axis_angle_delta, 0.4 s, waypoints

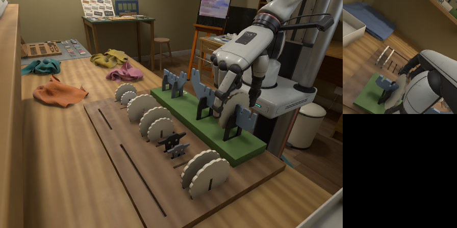R 518 266 144, 0 3 -100, 100 1 0, 71, tips 21 3 177, 21 127 178, 9 64 89, -14 60 80, -31 60 72. Camera 912 583 405, -45 -72 -52, -86 52 3

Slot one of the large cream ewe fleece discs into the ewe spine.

position: 0.0 0.0 0.0; rotation: 0.93 0.37 -0.07 0.6; gripper: 8.5; thumb: 0.0 -0.8 0.0; index: 0.0 1.1 0.0; middle: 0.0 -0.2 0.9; ring: 0.0 -0.1 0.5; little: 0.0 -0.2 0.5
